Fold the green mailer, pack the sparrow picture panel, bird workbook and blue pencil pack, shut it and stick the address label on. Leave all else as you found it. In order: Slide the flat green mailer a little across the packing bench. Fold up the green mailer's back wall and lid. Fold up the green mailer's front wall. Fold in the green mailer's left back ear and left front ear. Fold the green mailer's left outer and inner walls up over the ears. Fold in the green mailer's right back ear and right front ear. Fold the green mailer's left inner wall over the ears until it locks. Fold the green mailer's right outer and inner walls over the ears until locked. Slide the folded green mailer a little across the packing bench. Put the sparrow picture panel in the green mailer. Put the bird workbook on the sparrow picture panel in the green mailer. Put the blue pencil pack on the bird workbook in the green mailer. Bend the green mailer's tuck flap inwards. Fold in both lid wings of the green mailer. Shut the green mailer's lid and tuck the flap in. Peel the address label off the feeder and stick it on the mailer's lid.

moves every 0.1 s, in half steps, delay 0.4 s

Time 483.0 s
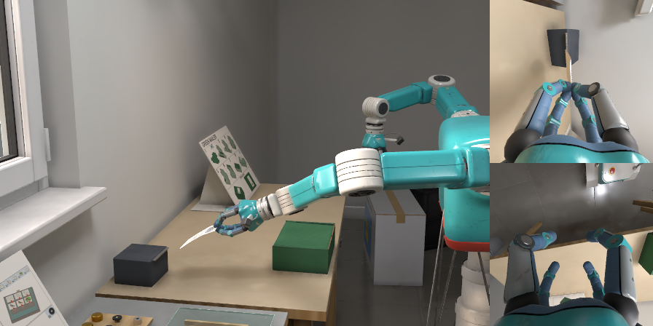C513 R606622763498600501407499464062t500462623i537500623m500538623r462500623e670556796 L484628640411540523455435438000t500506622i507500622m500494623r494500623e560578568

R412504420502494508500e395506445 L600498563499498497500m499517489
R413504418502492508500e403510440 L601494564m499517489
R413502418502492508500e410510433 L602494563499498497500m499517489
R413502418502494508500e419510429 L602496563m499517489r524500482
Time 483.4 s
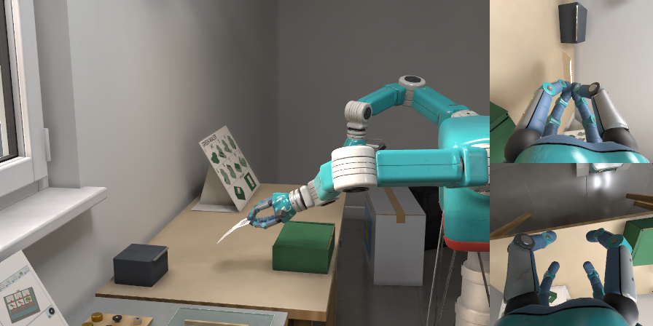C513 R586623745494600502408495460062t500462623i537500623m500538623r462500623e643556790 L507628653412541522455435438000t500506622i507500622m500494623r494500623e559577575

R413502418501494507500e426512424 L601496564499500497500m499517489
R413504418501494507500e432516418 L601496564m499517489
R412504420502494508500e435520408 L601494562501498498500m499517489
R412502420502494508500e444520404 L567496540501498498500i487500492m498517489
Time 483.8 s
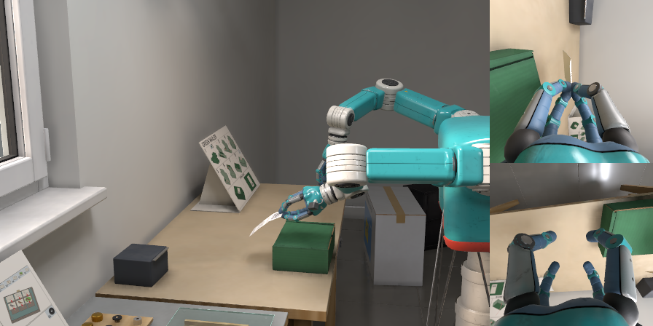C513 R565624727488599504411491455062t500462623i537500623m500538623r462500623e621558777 L529628667412543520454436438000t500506622i507500622m500494623r494500623e558579591

R413502418502494508500e451524396 L526498515m498517490
R413502418502494508500e461524390 Lm498517490
R415504422502494508500 Lm498517490
R443500447501496507500 Lm498517489
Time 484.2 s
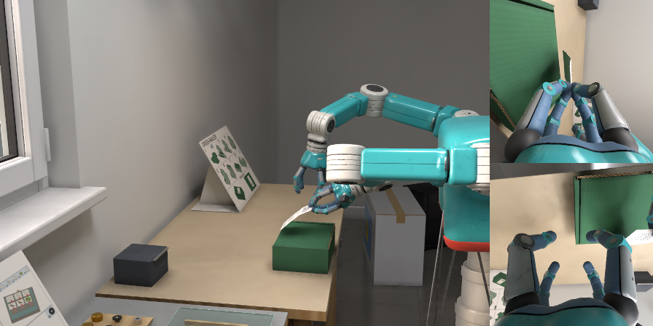C513 R545626710483598505414488451062t500462623i537500623m500538623r462500623e605562758 L551628681413545520453437438000t500506622i507500622m500494623r494500623e561583611

R480498479 Li487500493m498517489
R497496501 L502496501m498517489
Lm498517490
Lm498517489
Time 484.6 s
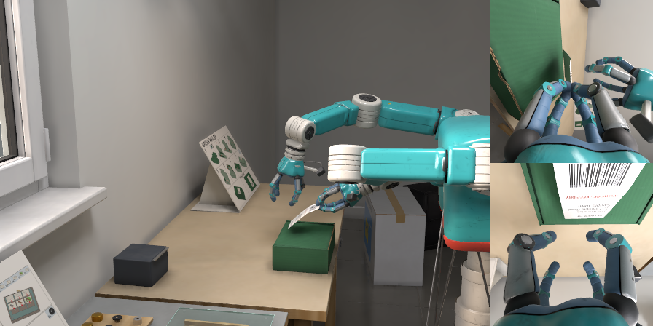C513 R525627692478597506417484447062t500462623i537500623m500538623r462500623e595567732 L554628682413545519453437438000t500506622i507500622m500494623r494500623e562583614

Lm498517489r524500481
Lm498517489
R502496501 L503498499m498517489
Lm498517489
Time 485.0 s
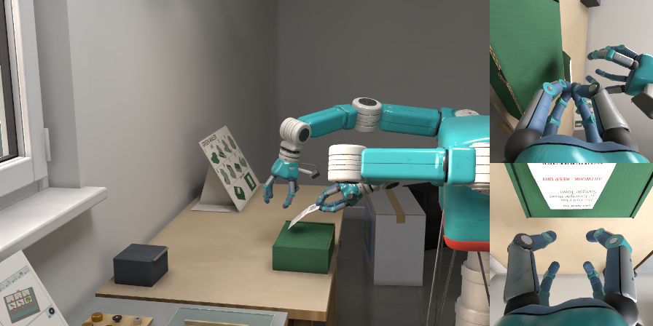C513 R523627690477597505417483446062t500462623i537500623m500538623r462500623e594569728 L554628682413545520453437438000t500506622i507500622m500494623r494500623e562583614

Lm498517489
L503498499m498517489
Lm498517489
L503506499m498517489
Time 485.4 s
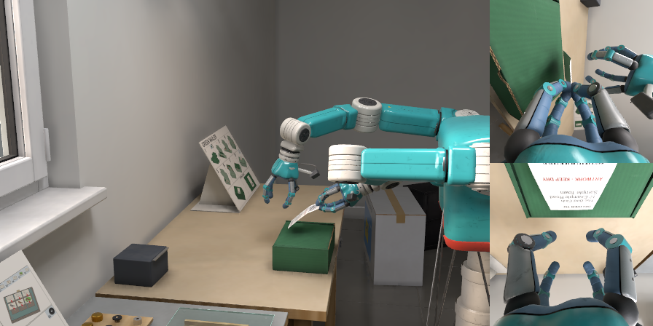C513 R523627690477597505417483446062t500462623i537500623m500538623r462500623e594569728 L554628682413545520453437438000t500506622i507500622m500494623r494500623e562583614

L503528499500500504500m498517489
L503548499501500507500m498517490
L503548499502500508500m498517490
R503508499 L505540498502500508500m498517490
